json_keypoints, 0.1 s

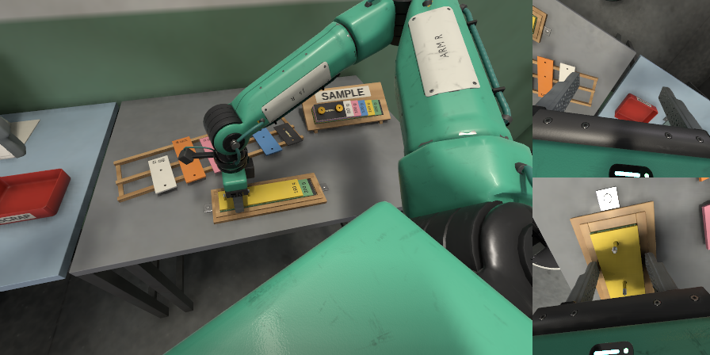R 438 -173 31, -1 0 -100, 93 -38 -1, 64. L 462 152 319, 0 0 -100, 0 100 0, 110. Base. Camera 119 -43 512, 53 -36 -77, -56 -83 0
{"right": {"points": [439.3, -172.8, 150.7, 399.6, -156.7, 31.0, 477.3, -188.5, 30.4]}, "left": {"points": [461.8, 152.0, 439.1, 461.6, 217.2, 319.2, 461.7, 87.2, 319.0]}, "base": [0.0, 0.0, 0.000]}

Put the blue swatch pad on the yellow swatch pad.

{"right": {"points": [439.3, -172.2, 156.9, 399.7, -156.2, 37.1, 477.5, -188.0, 36.6]}}
